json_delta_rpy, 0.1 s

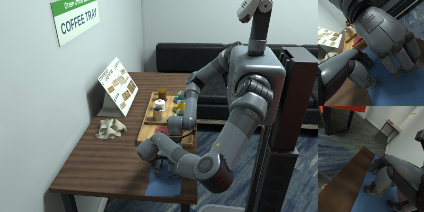R 329 120 17, -5 0 -100, -4 100 0, 46, tips 17 16 123, 26 78 125, 6 78 124, -15 78 121. L 426 122 18, -5 0 -100, -3 100 0, 46, tips 17 -15 124, 26 -78 125, 6 -78 125, -15 -79 121. Base. Camera 260 1018 868, 15 -86 -49, -99 -16 -2

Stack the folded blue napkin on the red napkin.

{"right": {"position": {"x": -0.1, "y": 0.1, "z": -1.4}}, "left": {"position": {"x": -0.8, "y": 0.0, "z": -0.5}, "grip": 0.49}}
